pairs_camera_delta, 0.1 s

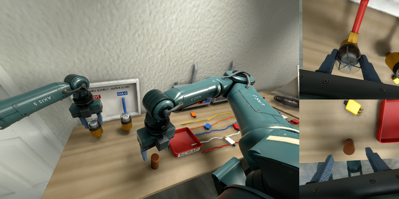R 21 187 361, 0 84 54, 90 -24 37, 75. L -266 117 478, 1 85 53, 94 -18 28, 53. Base. Head -27 32. Camera 457, 0 -85 -53

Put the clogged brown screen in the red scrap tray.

R: position x=+0 y=+0 z=+0 rotation rx=+0.0 ry=-0.1 rz=+0.0 | L: position x=+0 y=+0 z=+0 grip=+22 | base forward=+0 left=+0 turn_left=+0.0 | head pan=+0.1 tilt=+0.0
